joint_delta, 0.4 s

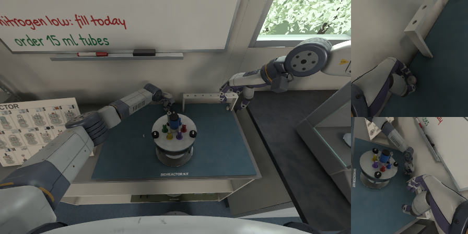R joints 146 56 -146 120 -64 35 173, 476 -205 1096, 0 0 -100, 64 77 0, 45, tips 15 17 124, 24 77 125, 6 77 125, -10 40 66, -22 39 60. L joints 63 12 -75 48 59 -42 8, 724 49 815, 0 0 -100, -87 49 0, 11, tips 15 -28 124, 17 -64 125, 7 -44 67, -10 -40 60, -21 -39 54. Torso joints 727. Base. Head 0 50. Camera 127 0 1434, 64 0 -77, 0 -100 0

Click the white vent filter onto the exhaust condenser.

R500500500500500500500501t500500500i500500500m500500500l500500500 L511513503532494477517489t503478493i502521493m500500497r500500499l500499498 B500500500
